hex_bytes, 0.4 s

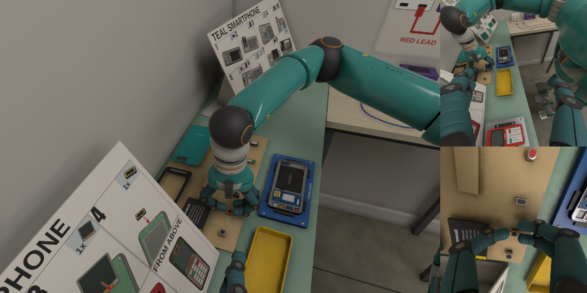R 13 522 353, 0 100 -1, 100 0 -8, 11, tips 0 -15 129, 12 14 130, -12 14 130. L 74 319 96, 37 51 78, 87 11 -48, 126, tips 0 75 145, 12 -74 147, -12 -74 147. Camera 536, -1 68 73, 100 2 0

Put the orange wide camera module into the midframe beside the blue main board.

800800800800800800FFF8008558048007B08018007AB802800800800800800800000800800800800800800800800800
